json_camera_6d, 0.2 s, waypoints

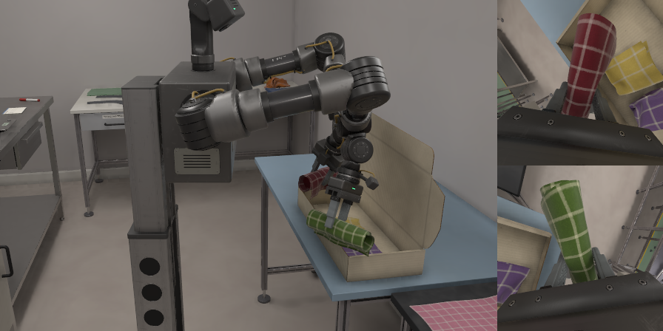R 230 158 1331, -28 96 0, -63 -19 -75, 45. L 238 37 1666, -27 73 63, 64 62 -45, 45. Base. Camera 776, -1 -94 -34
{"right": {"position": [0.230, 0.158, 1.331], "rotation": [0.719, 0.210, -0.662, -0.634, -0.191, -0.749], "gripper": 0.045}, "left": {"position": [0.238, 0.037, 1.666], "rotation": [0.720, -0.278, 0.636, 0.639, 0.622, -0.452], "gripper": 0.045}, "base": [0.000, 0.000, 0.000]}

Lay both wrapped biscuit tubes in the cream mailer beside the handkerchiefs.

{"right": {"position": [0.230, 0.158, 1.331], "rotation": [0.719, 0.210, -0.663, -0.635, -0.191, -0.749], "gripper": 0.040}, "left": {"position": [0.238, 0.037, 1.665], "rotation": [0.720, -0.278, 0.636, 0.639, 0.623, -0.451], "gripper": 0.040}, "base": [0.000, 0.000, 0.042]}
